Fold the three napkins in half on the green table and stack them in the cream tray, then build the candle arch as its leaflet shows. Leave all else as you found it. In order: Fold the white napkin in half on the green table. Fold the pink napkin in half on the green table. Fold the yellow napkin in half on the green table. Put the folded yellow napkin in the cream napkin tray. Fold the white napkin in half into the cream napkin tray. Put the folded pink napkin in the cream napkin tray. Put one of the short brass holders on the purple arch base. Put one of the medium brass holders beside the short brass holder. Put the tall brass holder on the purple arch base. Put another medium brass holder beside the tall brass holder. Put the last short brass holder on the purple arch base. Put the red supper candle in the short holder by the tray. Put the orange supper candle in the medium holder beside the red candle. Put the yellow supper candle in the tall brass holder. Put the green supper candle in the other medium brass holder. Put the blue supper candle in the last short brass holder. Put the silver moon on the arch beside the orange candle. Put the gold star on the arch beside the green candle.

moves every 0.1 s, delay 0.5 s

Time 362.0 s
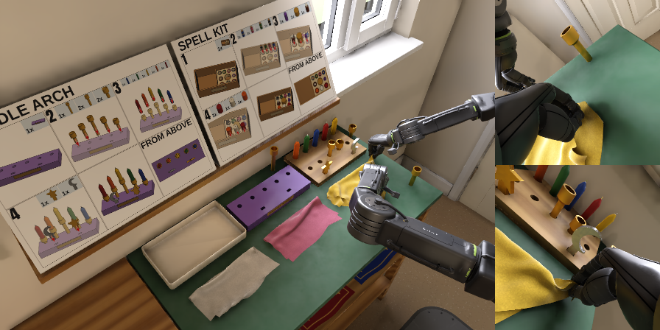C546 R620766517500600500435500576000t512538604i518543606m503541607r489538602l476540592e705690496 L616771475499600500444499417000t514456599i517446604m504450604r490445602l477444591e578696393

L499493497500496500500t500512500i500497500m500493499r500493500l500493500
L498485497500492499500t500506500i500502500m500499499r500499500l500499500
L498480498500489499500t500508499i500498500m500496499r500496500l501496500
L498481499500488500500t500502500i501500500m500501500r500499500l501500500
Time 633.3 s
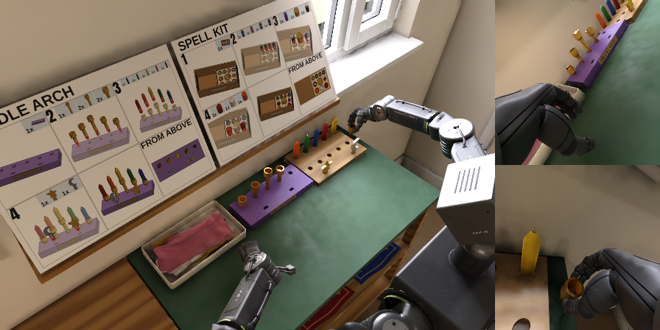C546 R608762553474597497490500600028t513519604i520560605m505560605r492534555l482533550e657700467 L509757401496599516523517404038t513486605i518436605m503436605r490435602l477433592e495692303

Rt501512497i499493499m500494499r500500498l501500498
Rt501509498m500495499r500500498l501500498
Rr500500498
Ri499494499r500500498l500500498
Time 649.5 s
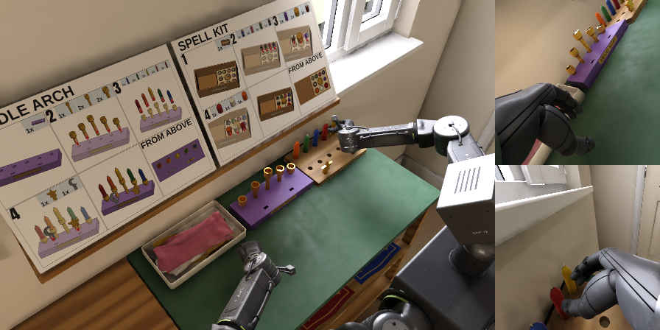C546 R584747535453561563580500560029t513518605i520560605m505561605r492534555l482533550e652697467 L509757401496599516523517404038t513486605i518436605m503436605r490435602l477433592e495692303

R496505504
R497505505
R496505505
R496504505
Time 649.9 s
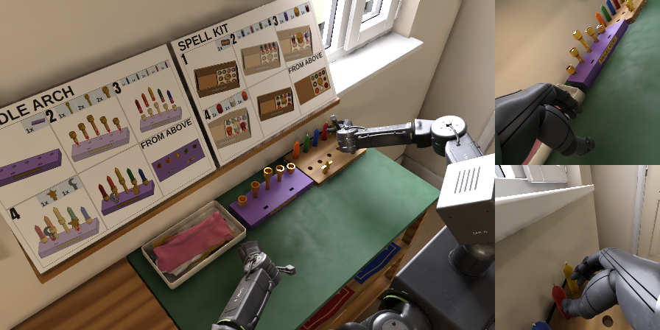C546 R583748537453561563580500560029t513518605i520560605m505560605r492534555l482533550e650697467 L509757401496599516523517404038t513486605i518436605m503436605r490435602l477433592e495692303

R496504504
R497504505
R496505505
R496505505
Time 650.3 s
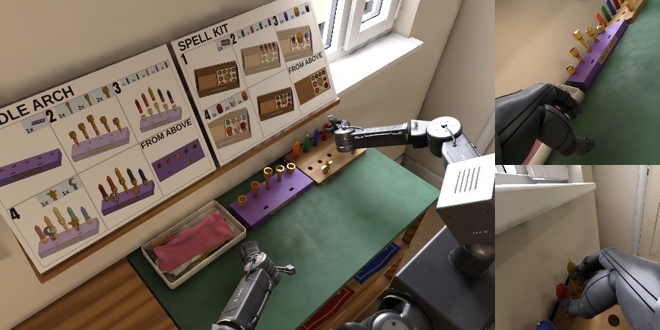C546 R582750538453561563580500560029t513518605i520560605m505560605r492534555l482533550e648698467 L509757401496599516523517404038t513486605i518436605m503436605r490435602l477433592e495692303

R497505504
R498503503
hold
hold
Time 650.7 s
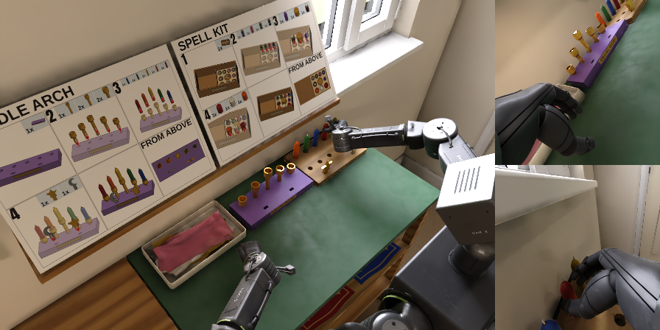C546 R580752541453561563580500560029t513518605i520560605m505560605r492534555l482533550e644700467 L509757401496599516523517404038t513486605i518436605m503436605r490435602l477433592e495692303

hold
Rt500503500i500497500m500498500
Rt500505499i500498499m500498499
Rt500502500i500498500m500498500
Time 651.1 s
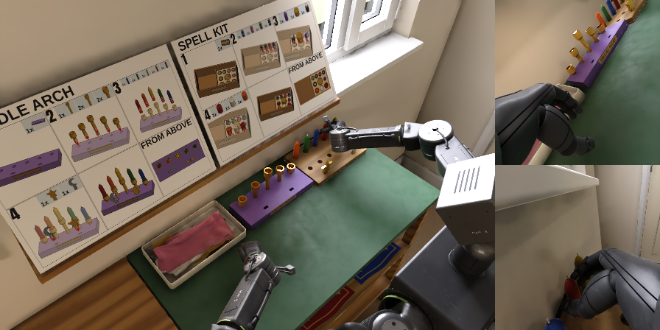C546 R579753542453561563580500560029t513518605i520560605m505560605r492534555l482533550e643701467 L509757401496599516523517404038t513486605i518436605m503436605r490435602l477433592e495692303

hold
Rt500501500m500498500
Rt500503500
Rt500508498i500497499m500497499r500500499l501500499
Rt500501500i500499500m500499500r500499500l501500500
Rt500505499i500497500m500497500r500500499l500500499
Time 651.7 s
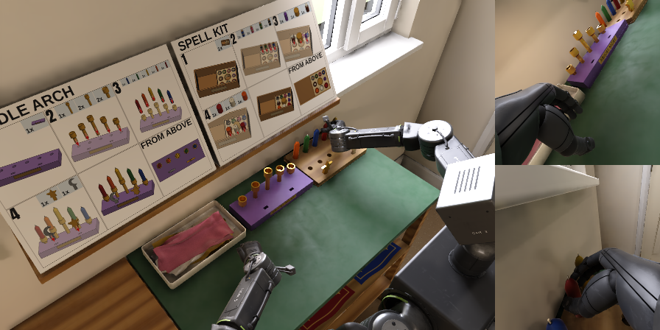C546 R579753542453561563580500560024t513521605i520558605m505557605r492534555l482533550e642701467 L509757401496599516523517404038t513486605i518436605m503436605r490435602l477433592e495692303

Rt501509497i499495499m500495498r500500497l500500498
Rt501513496i499493498m500494498
Rt501511496l501500498
Rt501511497m499493498r500500498l501501498
Rr500500498
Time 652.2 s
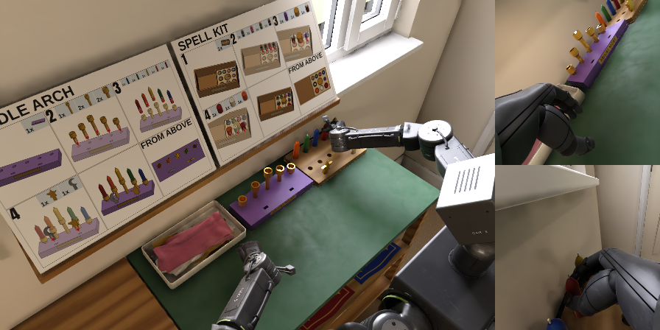C546 R579753542453561563580500560018t513525604i520556605m505556605r492534555l482533550e642701467 L509757401496599516523517404038t513486605i518436605m503436605r490435602l477433592e495692303

Rr500500498l500500498
hold
Rm500494498r500500498l500500498
hold
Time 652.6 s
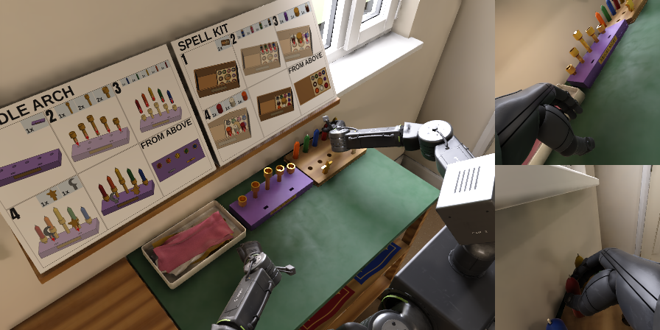C546 R579753542453561563580500560014t513527603i519555605m506554605r492534552l482533547e642701467 L509757401496599516523517404038t513486605i518436605m503436605r490435602l477433592e495692303

hold
hold
R501496499t500512496r500501499l500501499
R501492499
R501488499
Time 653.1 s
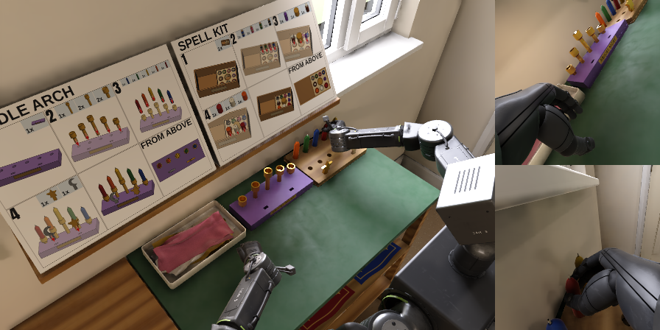C546 R579753542453561563580500560014t513527604i519554605m505554605r492534549l482534544e642701467 L509757401496599516523517404038t513486605i518436605m503436605r490435602l477433592e495692303

R501487499
R500488499r499501499
R501488498
R505486492500498500500e510489501
R510485486500496500500
R513485480500494500500
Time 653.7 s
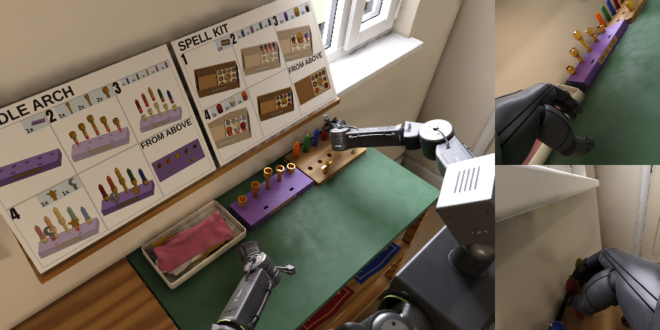C546 R579751542453561563580500560014t512527604i519554605m505554605r492535548l482535543e643700467 L509757401496599516523517404038t513486605i518436605m503436605r490435602l477433592e495692303

R511486477499492500500
R507487475499490500500
R503488473499488500500
R499489471499487499500
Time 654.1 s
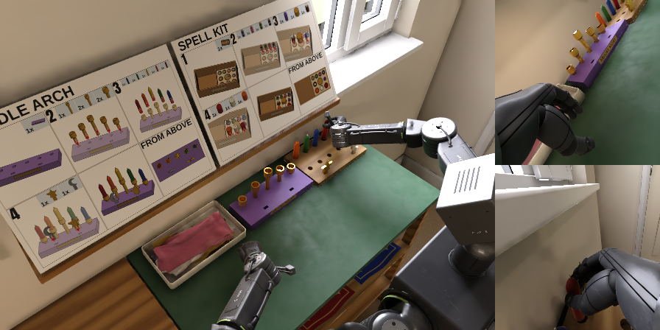C546 R579748541453561563580500560014t512527604i519554605m505554605r491535547l482535543e645698467 L509757401496599516523517404038t513486605i518436605m503436605r490435602l477433592e495692303

R497489470499486499500
R494490469499486499500
R491492469500486499500e514493497
R486493470500486500500
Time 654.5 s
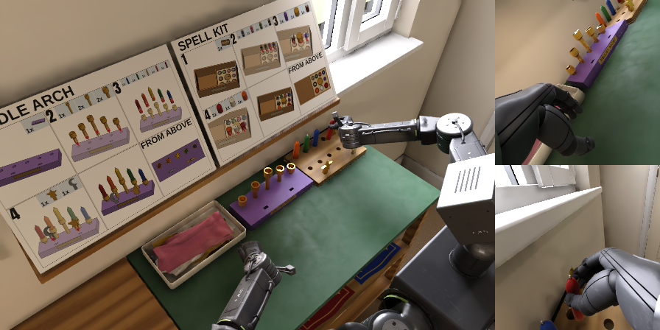C546 R582743534448562559575500566014t512527604i519554605m505554605r491535547l482535543e654695467 L509757401496599516523517404038t513486605i518436605m503436605r490435602l477433592e495692303

R482494471500487500500
R478495471499488500500
R476495470499488499500
R475496470499488499500
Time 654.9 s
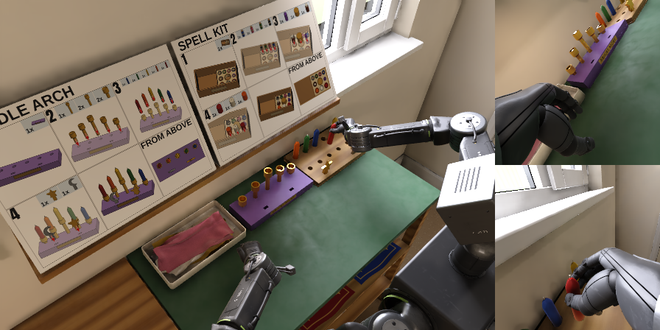C546 R581739523439563548562500578014t512527604i519554605m505554605r491535547l482535543e663692466 L509757401496599516523517404038t513486605i518436605m503436605r490435602l477433592e495692303

R474496469500487499500e489496502
R473496469500487500500e487496502
R473496468500487500500e487496502
R472497468499488500500e484498502
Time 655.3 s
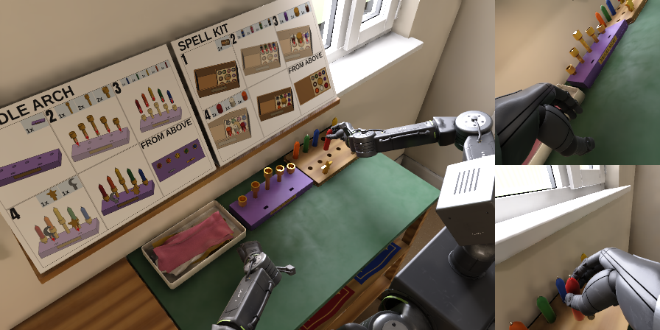C546 R575738514434563540552500586014t512527604i519554605m505554605r491535547l482535543e664691466 L509757401496599516523517404038t513486605i518436605m503436605r490435602l477433592e495692303

R471497469499489500500e480498502
R470497470500491500500e474497501
R469498470500492500500e473496501
R468498469500493500500
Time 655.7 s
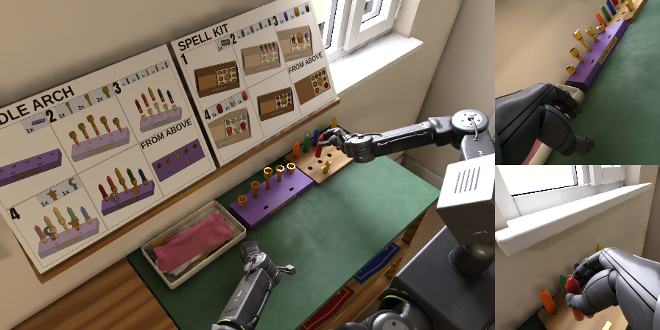C546 R566736504429564530539500592014t512527604i519554605m505554605r491535547l482535543e661690466 L509756401496599516523517404038t513486605i518436605m503436605r490435602l477433592e495692303

R468497470500492500500t501511497m500493497r500501500
R468498470500492500500
R469499471500492500500e471499498
R470498471500493501500e471497497
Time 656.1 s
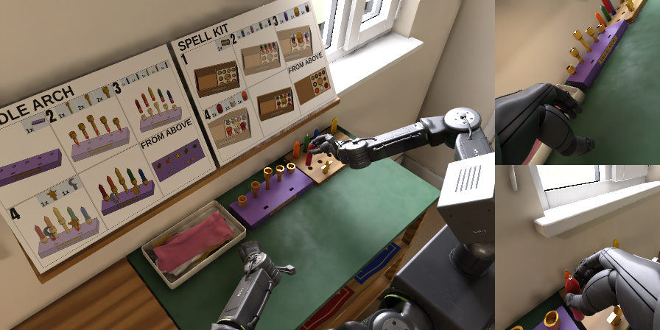C546 R555736493426564520526500597014t512527604i519554605m505554605r491535547l482535543e652689467 L509757401496599516523517404038t513486605i518436605m503436605r490435602l477433592e495692303

R470498472500493501500
R471498472500494501500
R471499473500494500500
R471499475500495500500
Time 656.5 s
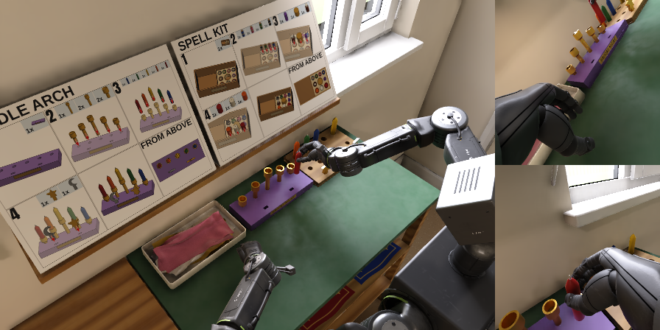C546 R545735484425565514519500598014t512527604i519554605m505554605r491536547l482535543e645689467 L509757401496599516523517404038t513486605i518436605m503436605r490435602l477433592e495692303

R471499476500496500500e469501492
R471499478500497500500e467500490
R472499478e468499489
R473499479500498501500e471500489
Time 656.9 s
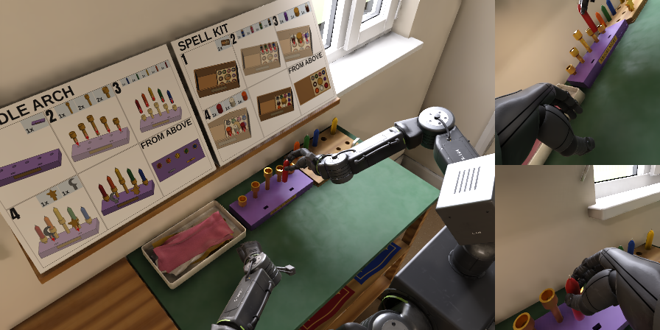C546 R534735473424564508510500599014t513527604i519554605m505554605r491536547l482535543e633689466 L509757401496599516523517404038t513486605i518436605m503436605r490435602l477433592e495692303

R474499480500498501500
R474499483500498501500
R474499486500498500500
R473500492501498500500
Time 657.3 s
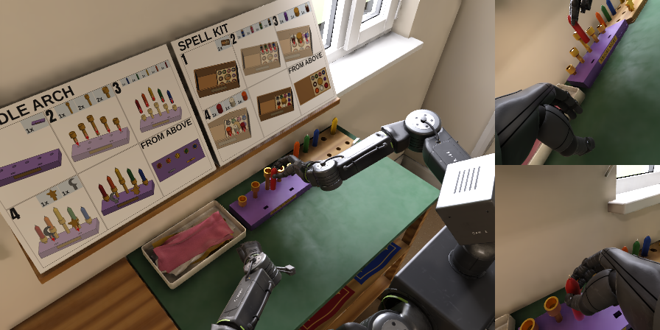C546 R523735465424565504506500600014t513527604i519554605m505554605r491536547l482535543e623689463 L509757401496599516523517404038t513486605i518436605m503436605r490435602l477433592e495692303

R473500496502499501500
R473501500
R475501502502500501500e480514488
R482500503e485513491
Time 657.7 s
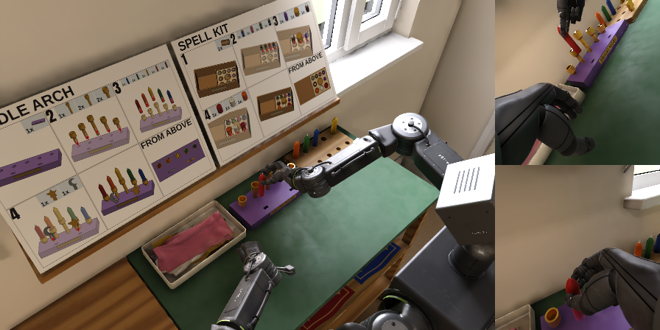C546 R515735459423564503504500600014t513527604i519554605m505554605r491536547l482535543e616689460 L509757401496599516523517404038t513486605i518436605m503436605r490435602l477433592e495692303

Re494510496
hold
hold
hold
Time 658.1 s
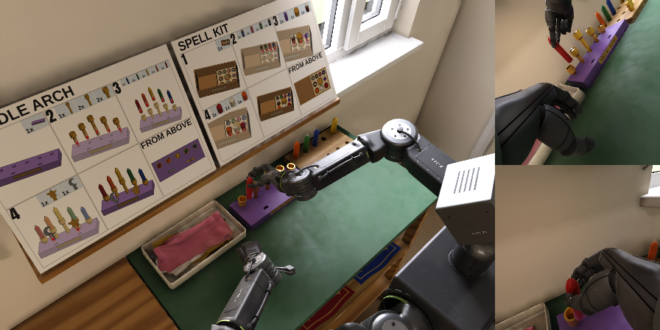C546 R505735457423564503502499600014t513527604i519554605m505554605r491536547l482535543e608691456 L509757401496599516523517404038t513486605i518436605m503436605r490435602l477433592e495692303

hold
hold
hold
hold
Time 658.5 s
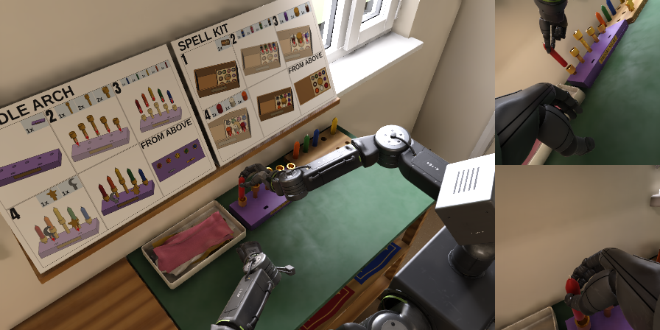C546 R501736458423564503502498600014t513527604i519554605m505554605r491536547l482535543e605695454 L509757401496599516523517404038t513486605i518436605m503436605r490435602l477433592e495692303

hold
R502500500
R502501501500500499500
R502503501499500499500
R501503501499500498500
R501503500498500498500
R501503500
R502503500499500499500
R502503500499500499500
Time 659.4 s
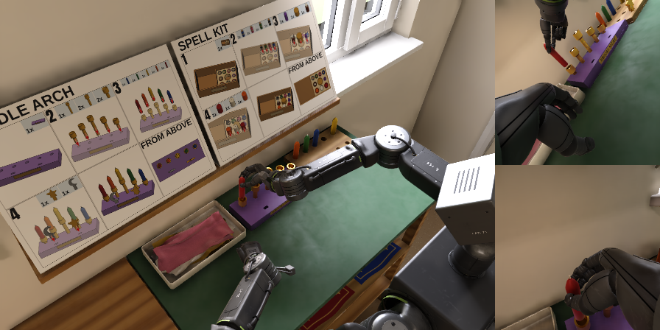C546 R501736458423564503502498600014t513527604i519554605m505554605r491536547l482535543e605695454 L509757401496599516523517404038t513486605i518436605m503436605r490435602l477433592e495692303

R502503500
R501504500
R501504500t502512496i500495499
R501504500
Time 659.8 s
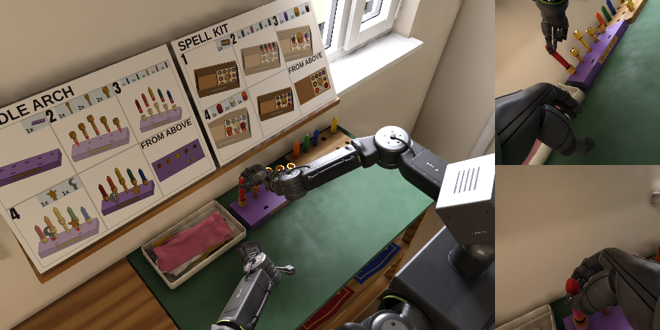C546 R501737459425566502502500600014t513527604i519554605m505554605r491536547l482535543e605695454 L509757401496599516523517404038t513486605i518436605m503436605r490435602l477433592e495692303

R501503500
R502503500
R502503499e501508500
R502504499e501513500
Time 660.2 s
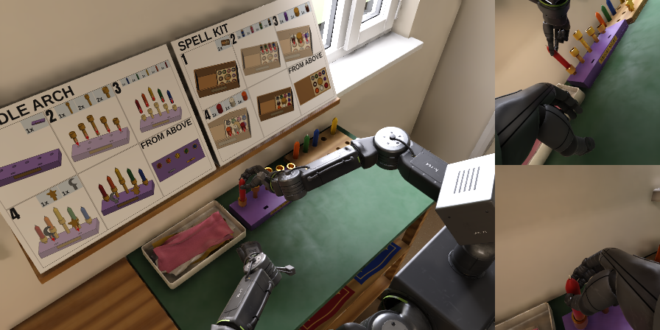C546 R501739459425567502502500600014t513527604i519554605m505554605r491536547l482535543e605696453 L509757401496599516523517404038t513486605i518436605m503436605r490435602l477433592e495692303

R501504500
R501503501
R501503500
R502503500
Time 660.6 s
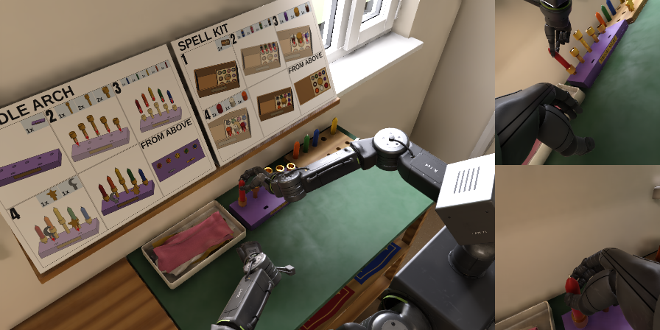C546 R501740459425567502502500600014t513527604i520554605m505554605r491536547l482535543e604697453 L509757401496599516523517404038t513486605i518436605m503436605r490435602l477433592e495692303

R502503499
R502504500
R501504500
R501504500
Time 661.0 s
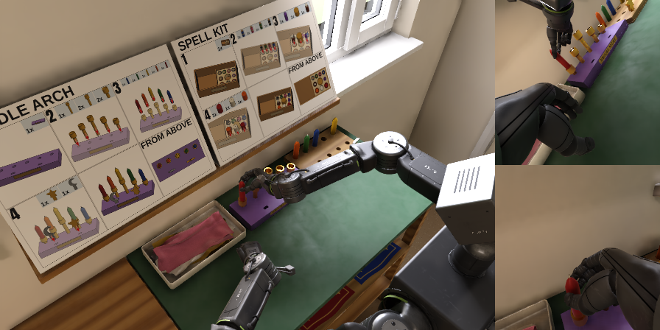C546 R501742459425567501502500600014t513527604i520554605m505554605r491536547l482535543e605700453 L509757401496599516523517404038t513486605i518436605m503436605r490435602l477433592e495692303

hold
hold
R501499500t499511496
hold
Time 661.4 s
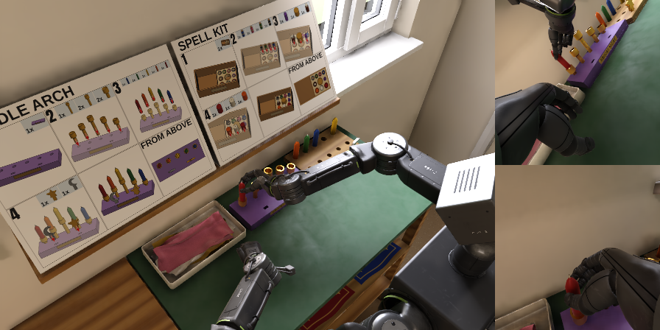C546 R501743459425567502502500600014t513527604i520554605m505554605r491536547l482535543e605701453 L509757401496599516523517404038t513486605i518436605m503436605r490435602l477433592e495692303

hold
hold
hold
hold
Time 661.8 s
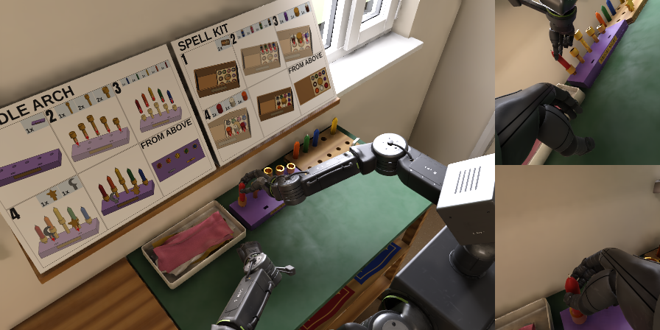C546 R501744459425566502502500600014t514527604i520554605m505554605r491536547l482535543e605702453 L509757401496599516523517404038t513486605i518436605m503436605r490435602l477433592e495692303

Rt500506498i499497499m500496498
Rt500501500i500499500m500499500
Rt500499500i500501500m500501500
Rt500499500i500502500m500502500
Ri500501500m500501500
Ri500501500m500501500
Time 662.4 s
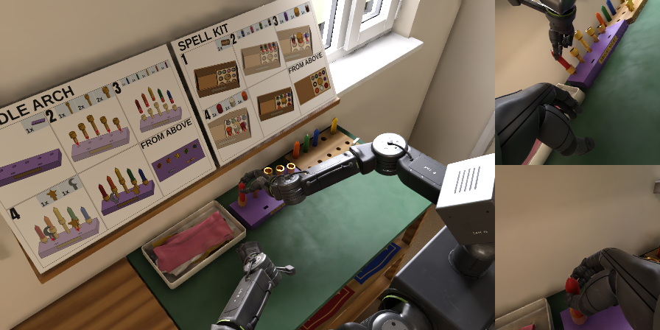C546 R501743459425566502502500600014t513527604i520554605m505554605r491536547l482535543e605701453 L509757401496599516523517404038t513486605i518436605m503436605r490435602l477433592e495692303

Rt500498500i500503500m500503500
hold
Rt500497500r500500501l500500501
Rt500497500m500501500r500500503l500499503
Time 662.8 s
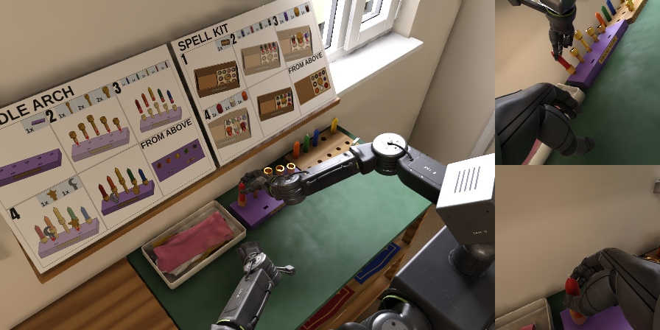C546 R501744459425567502502500600018t513525604i520556605m506555605r491536547l482535543e605702453 L509757401496599516523517404038t513486605i518436605m503436605r490435602l477433592e495692303

Rt500495500i500503500m500503500r500499504l500499502
Rr500498506l501499504
Rl500500503
Rr500499503
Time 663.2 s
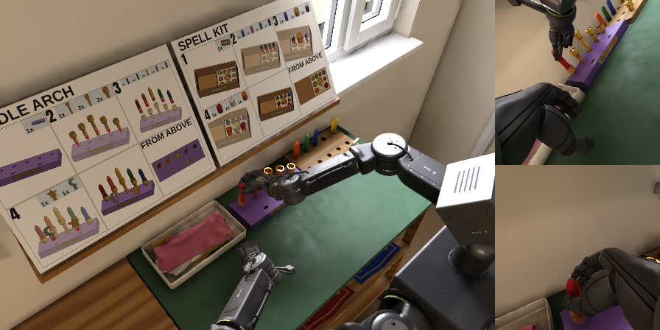C546 R501744459425567502502500600023t513523604i520559605m506558605r491536547l482535543e605702453 L509757401496599516523517404038t513486605i518436605m503436605r490435602l477433592e495692303

R502499499t500498500m500501500l500500501
R503498499r500500501
R504497500l500500501
hold
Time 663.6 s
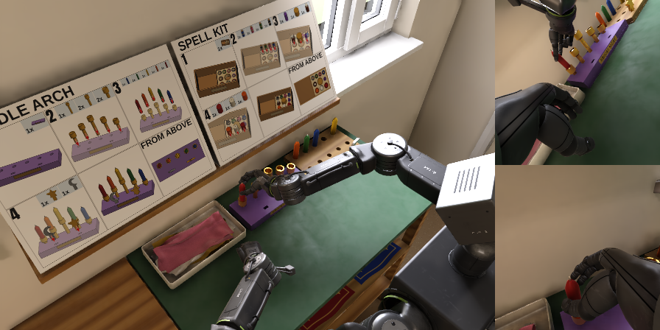C546 R501744459425567502502500600030t513518604i520561605m506561605r491534553l482534547e605701453 L509757401496599516523517404038t513486605i518436605m503436605r490435602l477433592e495692303

hold
hold
Rl501499500
hold
R502499500
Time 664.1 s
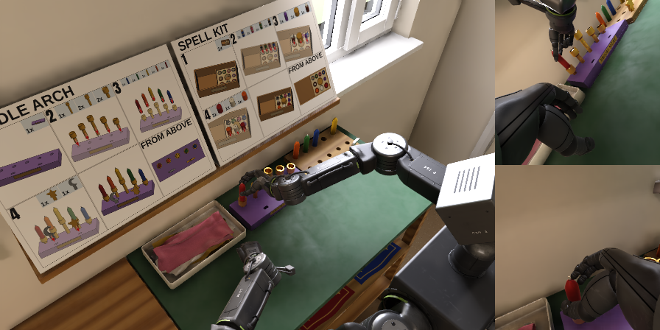C546 R501743459425567501502500600032t513517604i520562605m506562605r491534555l482534549e605701453 L509757401496599516523517404038t513486605i518436605m503436605r490435602l477433592e495692303

R506496500l500500501
R510491500
R514487499
R516486499
R516486499
R516486500
R519488502500501500500t500503500i500498500m500499500
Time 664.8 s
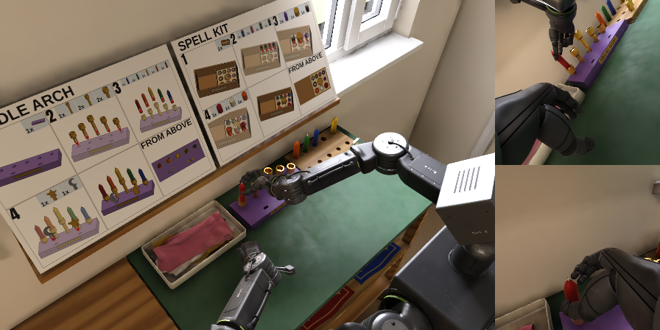C546 R502743459425567502502500600032t513516604i520562605m506562605r491534555l482533549e605701454 L509757401496599516523517404038t513486605i518436605m503436605r490435602l477433592e495692303

R522489505500503499500t500500501i500500501e514491508
R525490508500505498500t500502500i500499500e514491508
R527491510500506498500t500499500i500501500m500501500e517492508
R528492511500506498500t499500500m500500501e517494508
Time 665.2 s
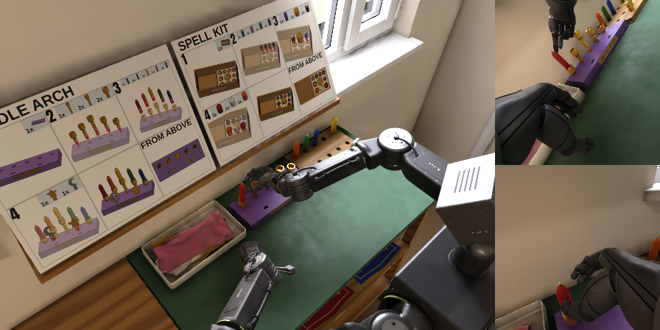C546 R506739459425566502502500600032t513516604i520562605m506562605r491534555l482533550e609699457 L509757401496599516523517404038t513486605i518436605m503436605r490435602l477433592e495692303

R528492512500506498500e519492508
R528494514500507497500
R528497516500509497500
R527500520499511497500e512489504
